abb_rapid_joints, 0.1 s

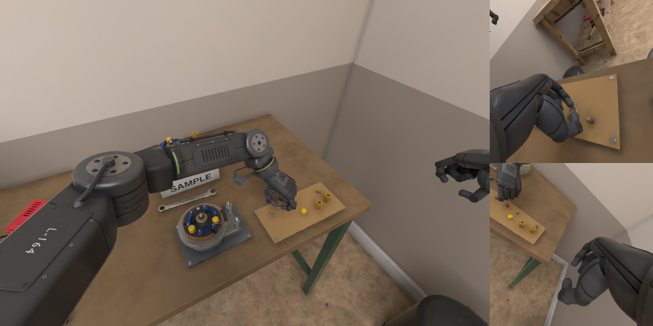R joints 123 101 -110 115 92 -66 -3, 421 -429 191, 0 0 -100, 95 31 0, 14, tips 14 21 90, 14 58 92, 6 37 62, -8 34 55, -18 33 50. L joints 80 2 -97 58 122 -63 -73, 502 -111 33, 0 0 -100, 45 89 0, 4, tips 14 -26 90, 15 -49 92, 6 -36 56, -8 -35 50, -18 -34 45. Torso joints 666. Base. Camera 136 -6 542, 73 -2 -68, -3 -100 0
T_ROB_R: MoveAbsJ [122.8,100.9,-110.1,115.3,91.6,-66.3,-2.8], vmax, fine, tool0;
T_ROB_R: g_MoveTo 14.1;
T_ROB_R: Set_thumb [14.4,20.9,90.2];
T_ROB_R: Set_index [14.1,58.2,91.6];
T_ROB_R: Set_middle [5.6,36.9,62.1];
T_ROB_R: Set_ring [-8.1,33.6,55.3];
T_ROB_R: Set_little [-18.0,33.0,49.6];
T_ROB_L: MoveAbsJ [80.5,2.2,-97.4,57.6,121.7,-63.2,-72.7], vmax, fine, tool0;
T_ROB_L: g_MoveTo 4.0;
T_ROB_L: Set_thumb [14.4,-26.3,90.5];
T_ROB_L: Set_index [15.1,-49.4,92.1];
T_ROB_L: Set_middle [5.7,-36.4,55.7];
T_ROB_L: Set_ring [-8.2,-34.7,49.6];
T_ROB_L: Set_little [-18.2,-33.9,45.3];
Set_torso [666.4];
Set_base [0.0,0.0,0.0];

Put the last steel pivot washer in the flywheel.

T_ROB_R: MoveAbsJ [122.8,100.9,-109.9,115.3,91.7,-66.5,-2.8], vmax, fine, tool0;
T_ROB_R: g_MoveTo 13.9;
T_ROB_R: Set_thumb [14.4,21.1,90.1];
T_ROB_R: Set_index [14.2,57.5,91.5];
T_ROB_R: Set_middle [5.6,36.6,61.7];
T_ROB_R: Set_little [-17.9,33.0,49.6];
T_ROB_L: MoveAbsJ [87.1,16.2,-103.1,80.1,117.2,-47.0,-48.1], vmax, fine, tool0;
T_ROB_L: g_MoveTo 0.0;
T_ROB_L: Set_thumb [14.8,-30.8,88.6];
T_ROB_L: Set_index [16.1,-45.4,89.5];
T_ROB_L: Set_middle [5.6,-36.4,55.6];
T_ROB_L: Set_ring [-8.2,-34.8,49.4];
T_ROB_L: Set_little [-18.0,-33.9,45.3];
Set_torso [665.5];
